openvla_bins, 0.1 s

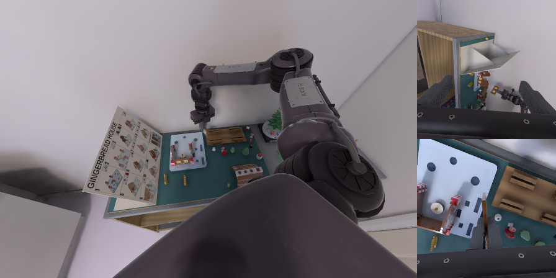R -27 -60 738, 0 61 79, 85 -42 33, 4. L -475 359 168, 3 -38 93, -9 -92 -37, 110. Base. Head -38 52. Camera 718, 0 -61 -79

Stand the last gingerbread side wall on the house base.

121 127 124 128 143 148 0 128 128 128 128 128 128 255 128 128 128 128 128
